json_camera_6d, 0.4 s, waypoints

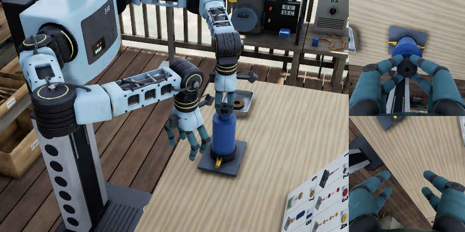R 35 79 1129, 4 78 62, 65 45 -61, 60, tips 19 -38 131, 19 38 131, -19 38 131, -19 -38 131. L 158 -29 1318, 5 79 62, -18 61 -77, 11, tips 19 13 129, 19 -15 130, -19 -12 129, -19 15 130. Base. Camera 1017, -4 -78 -62
{"right": {"position": [0.035, 0.079, 1.129], "rotation": [0.760, -0.426, 0.490, 0.648, 0.455, -0.611], "gripper": 0.060, "thumb": [0.019, -0.038, 0.131], "index": [0.019, 0.038, 0.131], "middle": [-0.019, 0.038, 0.131], "ring": [-0.019, -0.038, 0.131]}, "left": {"position": [0.158, -0.029, 1.318], "rotation": [0.983, 0.075, -0.167, -0.178, 0.615, -0.768], "gripper": 0.011, "thumb": [0.019, 0.013, 0.129], "index": [0.019, -0.015, 0.130], "middle": [-0.019, -0.012, 0.129], "ring": [-0.019, 0.015, 0.130]}, "base": [0.000, 0.000, 0.000]}

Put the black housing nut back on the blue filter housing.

{"right": {"position": [0.035, 0.079, 1.129], "rotation": [0.761, -0.425, 0.490, 0.648, 0.454, -0.611], "gripper": 0.060, "thumb": [0.019, -0.038, 0.131], "index": [0.019, 0.039, 0.131], "middle": [-0.019, 0.039, 0.131], "ring": [-0.019, -0.039, 0.131]}, "left": {"position": [0.158, -0.025, 1.320], "rotation": [0.983, 0.075, -0.168, -0.178, 0.614, -0.769], "gripper": 0.000, "thumb": [0.019, 0.008, 0.127], "index": [0.019, 0.001, 0.123], "middle": [-0.019, -0.002, 0.125], "ring": [-0.019, -0.001, 0.123]}, "base": [0.000, 0.000, 0.000]}
